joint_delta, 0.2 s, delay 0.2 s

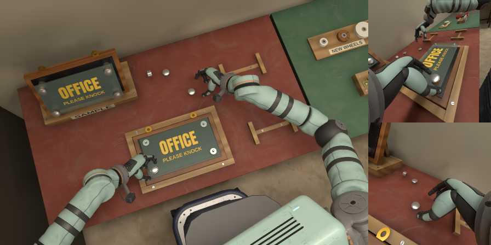R joints 48 33 -38 94 56 -68 79, 581 -54 61, 0 50 -87, 100 1 0, 35, tips 12 7 104, 13 71 106, 6 37 63. L joints 31 81 -46 125 108 -38 13, 364 186 70, -30 -40 -87, -77 64 -2, 26, tips 13 -13 105, 13 -65 105, 6 -37 59. Torso joints 219. Base. Camera 235 139 1163, 21 -9 -97, -32 -95 2

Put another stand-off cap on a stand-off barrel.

R492495496478487528479499t501501501i500500500m500500500 L488535528502568492456501t500501500i500499500m499500503 B500500500
